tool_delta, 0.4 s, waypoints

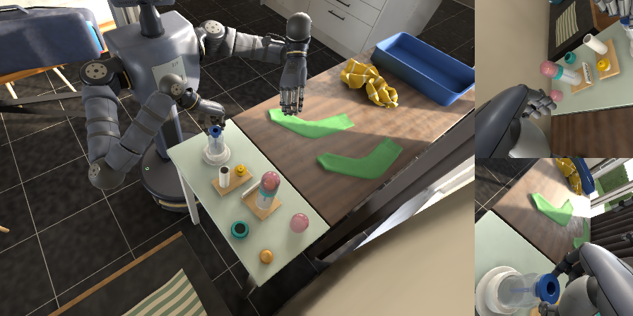R -46 677 572, 16 95 -28, 89 -1 46, 24, tips 14 20 124, 15 73 125, 6 45 63, -10 42 56, -22 41 51. L 203 574 608, 32 94 -14, 40 0 92, 73, tips 15 -3 124, 21 -90 126, 4 -91 125, -12 -91 122, -28 -93 108. Base. Camera 825, 4 83 56, 100 -5 0

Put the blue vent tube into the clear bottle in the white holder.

R503499510500500500485t502513498i502487498m500500500r500499501l500500500 L500500500500500500501t500500500i500500500m500500500r500500500l500500500 B500500500
